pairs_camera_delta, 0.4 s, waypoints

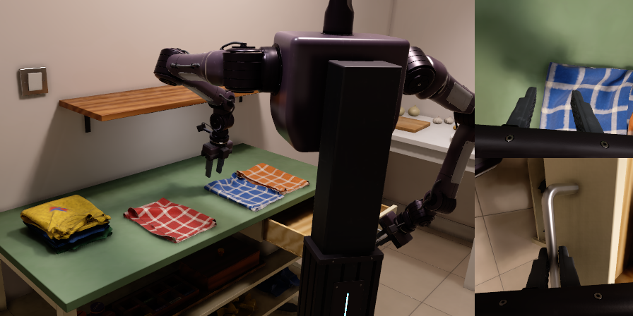R 472 290 1648, -51 55 66, -53 -80 26, 12. L -86 50 1755, -16 86 48, 68 -26 68, 44. Base. Camera 1492, 4 -94 -33

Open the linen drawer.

R: position x=+24 y=+8 z=-17 rotation rx=-0.2 ry=+0.2 rz=-0.2 grip=-4 | L: position x=+0 y=+0 z=+0 | base forward=+0 left=+0 turn_left=+0.0
